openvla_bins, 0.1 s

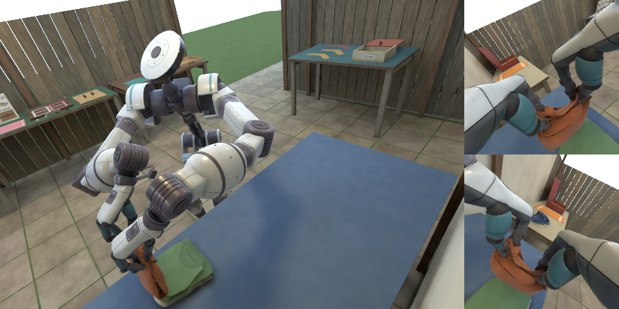R -320 258 754, 20 88 42, -63 45 -63, 0, tips 14 45 153, 29 59 154, 6 66 156. L -256 296 682, 0 78 62, 86 -32 40, 0, tips 24 -41 154, 29 -62 155, 7 -59 154. Base. Camera 828, -15 -82 -56

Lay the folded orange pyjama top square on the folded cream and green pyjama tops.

126 131 129 128 129 129 0 128 128 128 128 128 128 128 128 128 125 131 130 129 129 129 0 128 128 128 128 128 128 128 128 128 128 128 128
